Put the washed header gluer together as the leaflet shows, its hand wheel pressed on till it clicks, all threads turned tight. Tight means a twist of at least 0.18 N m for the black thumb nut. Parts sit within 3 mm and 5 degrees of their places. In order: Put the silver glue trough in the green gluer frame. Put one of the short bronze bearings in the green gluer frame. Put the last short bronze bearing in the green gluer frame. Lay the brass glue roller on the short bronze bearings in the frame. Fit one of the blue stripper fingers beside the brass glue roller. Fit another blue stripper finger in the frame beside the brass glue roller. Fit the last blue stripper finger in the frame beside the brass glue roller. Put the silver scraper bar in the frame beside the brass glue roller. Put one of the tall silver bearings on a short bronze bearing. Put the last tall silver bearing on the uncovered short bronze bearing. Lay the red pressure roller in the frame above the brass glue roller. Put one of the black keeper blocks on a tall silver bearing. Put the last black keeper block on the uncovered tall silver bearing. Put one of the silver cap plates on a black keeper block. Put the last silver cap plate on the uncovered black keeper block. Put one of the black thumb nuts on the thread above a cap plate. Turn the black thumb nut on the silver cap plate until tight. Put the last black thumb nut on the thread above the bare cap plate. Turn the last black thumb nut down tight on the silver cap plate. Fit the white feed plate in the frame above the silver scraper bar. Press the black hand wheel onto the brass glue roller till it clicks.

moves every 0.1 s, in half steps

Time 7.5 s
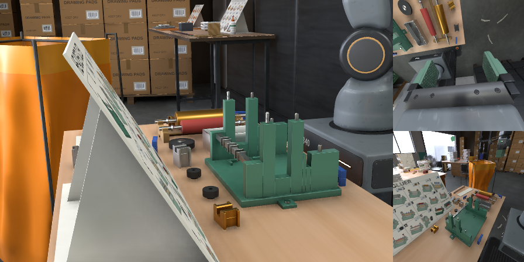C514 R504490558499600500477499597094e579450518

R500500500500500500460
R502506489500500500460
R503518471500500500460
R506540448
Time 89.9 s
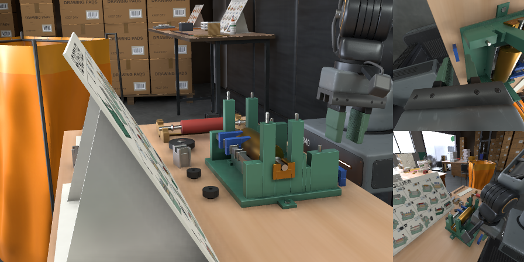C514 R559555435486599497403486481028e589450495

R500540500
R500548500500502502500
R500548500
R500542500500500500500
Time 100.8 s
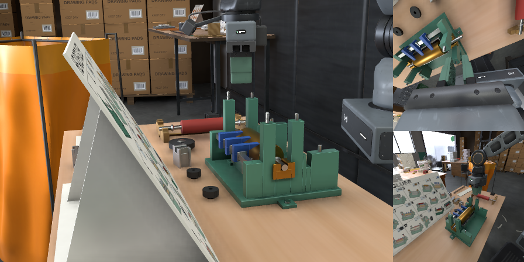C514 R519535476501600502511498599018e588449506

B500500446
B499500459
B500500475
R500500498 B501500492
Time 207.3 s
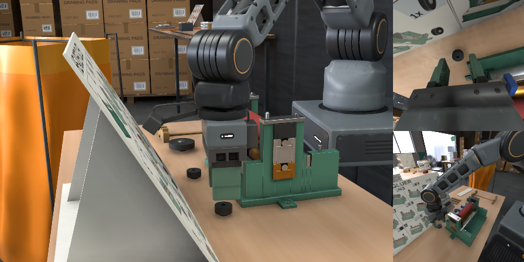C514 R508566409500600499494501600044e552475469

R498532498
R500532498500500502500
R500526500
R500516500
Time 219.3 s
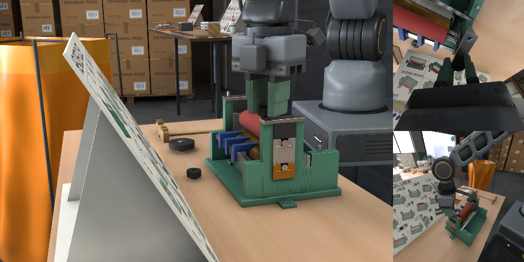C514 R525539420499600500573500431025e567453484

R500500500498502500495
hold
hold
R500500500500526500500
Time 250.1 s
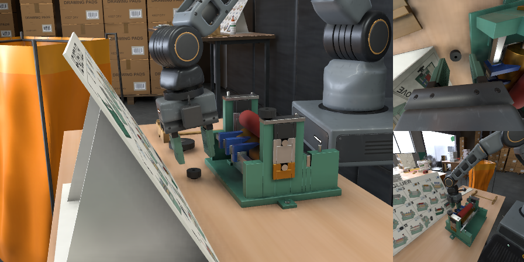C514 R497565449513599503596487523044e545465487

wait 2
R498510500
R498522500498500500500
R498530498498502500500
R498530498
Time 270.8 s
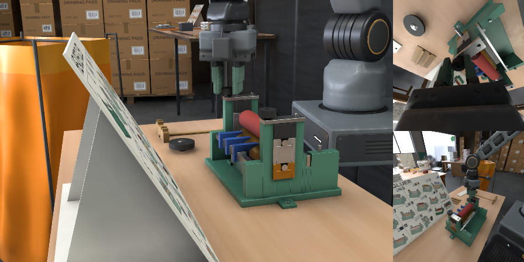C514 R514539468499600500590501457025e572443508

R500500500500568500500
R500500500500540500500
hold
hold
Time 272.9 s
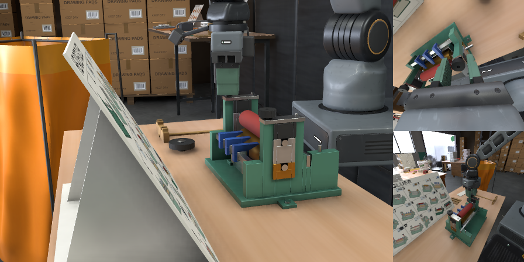C514 R514539468500600500504500600034e572443508

R500500500500396500500
R500500500500396500500
R500500500500394500500
R500500500500394500500
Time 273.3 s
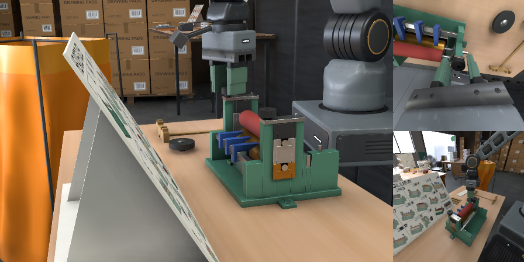C514 R514539468500600500434500575034e572443508

R500500500500394500500
R500500500500394500500
R500500500500394498500
R500500500500396498500
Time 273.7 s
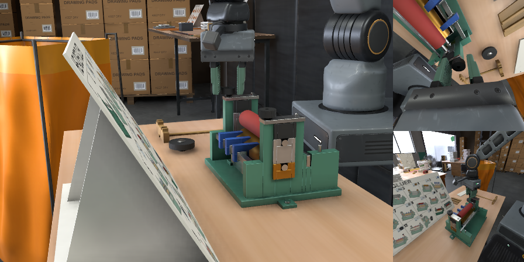C514 R514539468500600500400500507034e572443508

R500500500500396500500
R500500500500394500500
R500500500500394500500
R498500500500396500500
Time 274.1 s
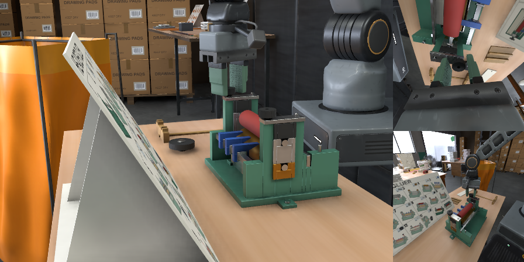C514 R514539468500600501424500435034e572443508

R500500500500396500500
R500498500500394500500
R500498502500394500500
R500500502500398500486
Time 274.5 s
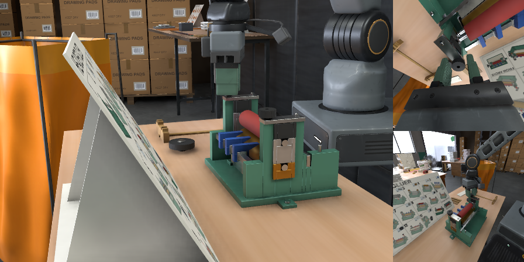C514 R514539468499600501491501400034e572443508

R500500500500412498500
R500500500500432498500
R500500500500462500500
hold
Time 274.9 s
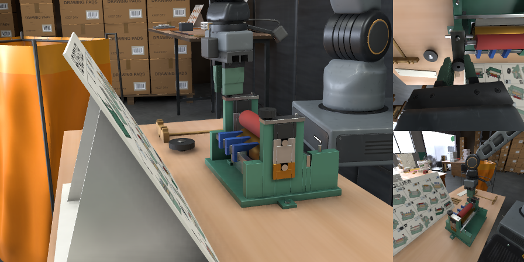C514 R514539468499600501539501408024e572443508

R500500500500498500500
hold
hold
hold
R500500500500526500500
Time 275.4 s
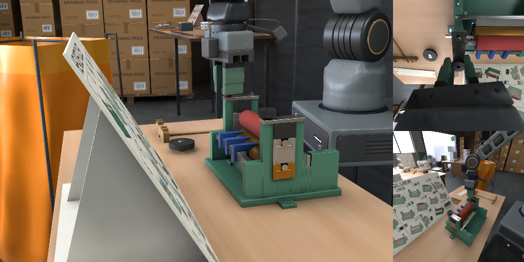C514 R514539468499600501539501408024e572443508

R500500500500554500500
R500500500500580500500
R500500500500596502500
R500500500500604502500
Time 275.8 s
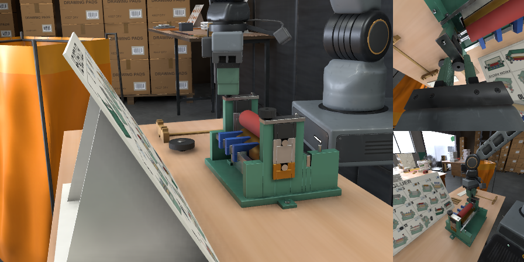C514 R514539468499600501479500402024e572443508

R500500500500606500500
R500500500500606500500
R500500500500606500500
R500500502500606500500
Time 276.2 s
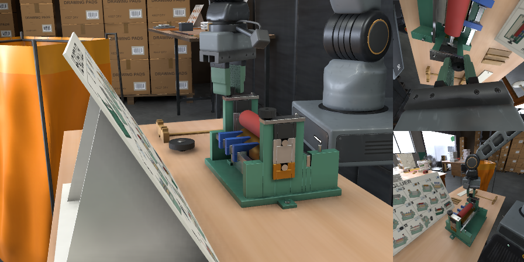C514 R514539467500600500417500445024e572443508

R500500502500608500500
R500500502500606502500
R500500502500606502500
R500500502500606500500
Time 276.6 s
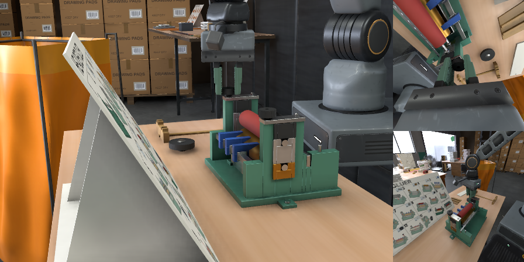C514 R514539467499600500402499520024e572443508

R500500502500606500500
R500500502500606500500
R500500502500606500500
R502500502500606500500
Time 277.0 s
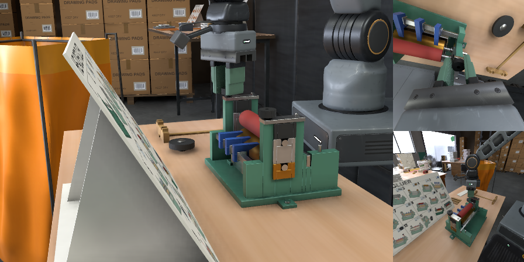C514 R513539468500600500444500583024e572443508

R502500500500606500500
R502500500500604500500
R502500500500604500500
R500500500500606500500
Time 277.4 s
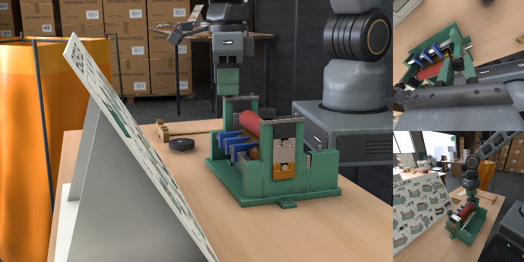C514 R513539468499600500517500599024e572443508

R500500500500606500500
R500500500500606500500
R500500500500606500500
R500500500500606500500
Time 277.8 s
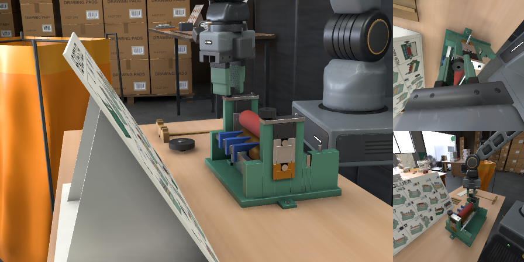C514 R513539468500600500581501558024e572443508

R500500500500606502500
R500500500500606502500
R500500500500606500500
R500500500500606500500
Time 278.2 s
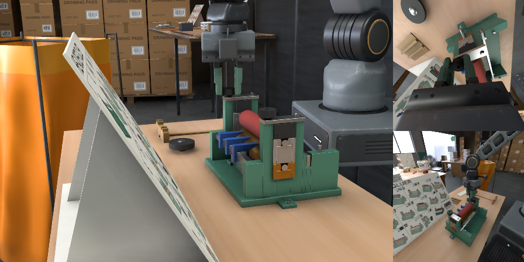C514 R514539468499600500599501484024e572443508

R500500500500602502500
R500500500500588502500
R500500500500570500500
R500500500500540500500
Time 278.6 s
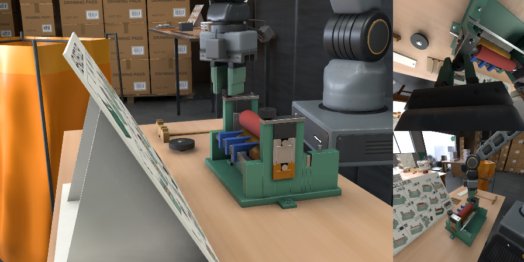C514 R514540468499600500573501432024e572443508

hold
hold
hold
R500500500500498500510
R500500500500492500500
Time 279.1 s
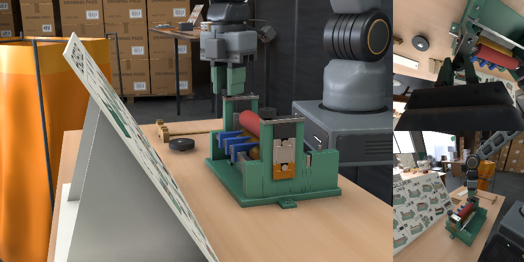C514 R514540468499600500573501431024e572443508

R500500500500472500500
R500500500500446500500
R500500500500422500500
R500500500500404500500
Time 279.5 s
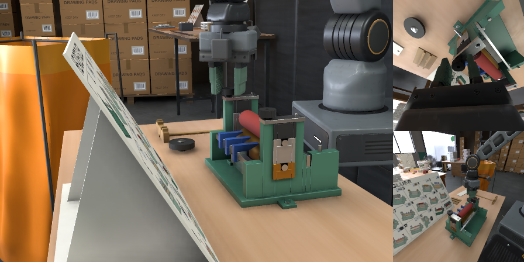C514 R514540468499600500595501469034e572443508

R500500500500396500500
R500500500500394500500
R500500500500394498500
R500498500500394498500
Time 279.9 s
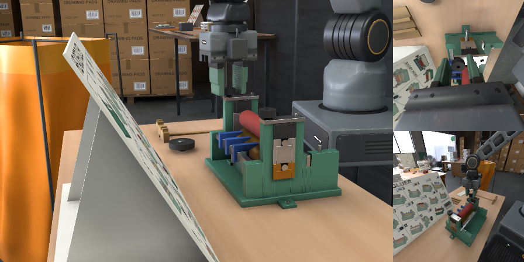C514 R514540468499600500589501545034e572443508

R500500500500396500500
R500500500500396500500
R500500500500396500500
R500500500500394500500
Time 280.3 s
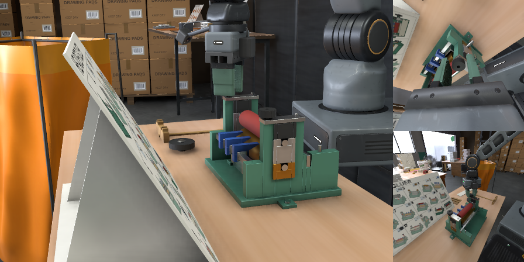C514 R514539467499600500533501594034e572443508

R500500502500394500500
R500500502500394500500
R500500500500396498500
R500500500500396498500
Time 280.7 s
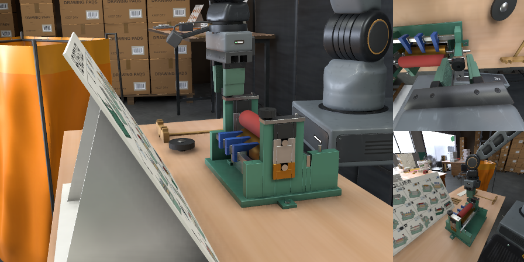C514 R514540468500600500458500591034e572443508

R500500500500396500500
R500500500500394500500
R500498500500394500500
R500500500500394500500
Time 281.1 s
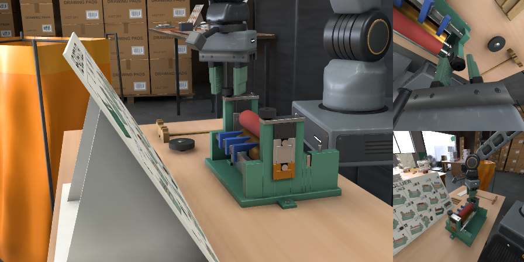C514 R514539468500600500406500535034e572443508

R500500500500394500500
R500500500500396500500
R498500500500396500500
R500500500500394500500
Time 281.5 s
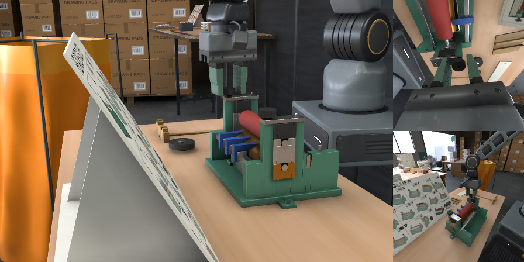C514 R514540468500600500408500460034e572443508

R500500500500394500500
R500500500500394500500
R500500500500396500500
R500500500500396500500
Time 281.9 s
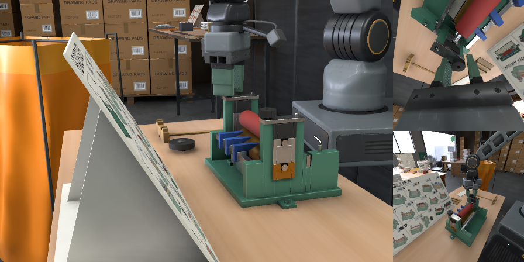C514 R514540468499600500462500407034e572443508

R500500500500394498500
R500500502500398498486
R500500500500412500500
R500498500500432500500
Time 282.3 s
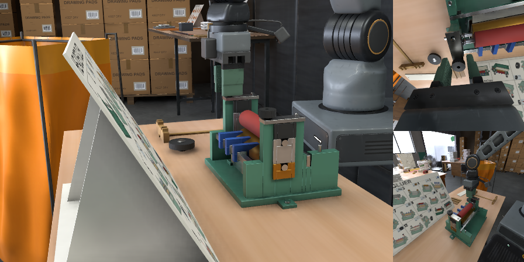C514 R514540468499600500530501405034e572443508

R500498500500462500500
R498500500500486500500
hold
R500500500
hold
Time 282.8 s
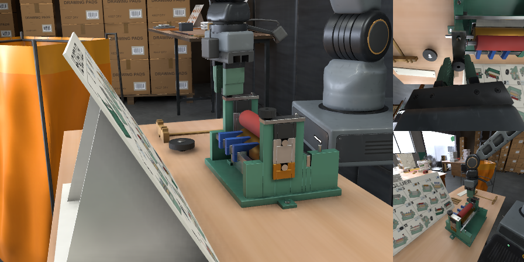C514 R514539468499600501541501409025e572443508

hold
R500500500500526500500
R500500500500554500500
R500500500500580500500
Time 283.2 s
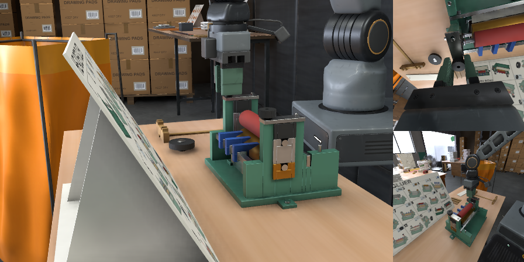C514 R514539468500600500516501401025e572443508

R500500500500596502500
R500500500500604502500
R500500500500606500500
R500500500500606500500
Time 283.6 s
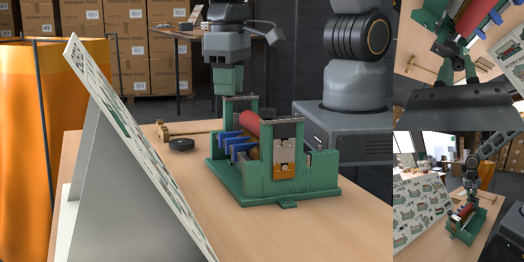C514 R514539467500600500443500418025e572443508

R500500502500606500500
R500500502500606500500
R500500502500606500500
R500500502500606500500
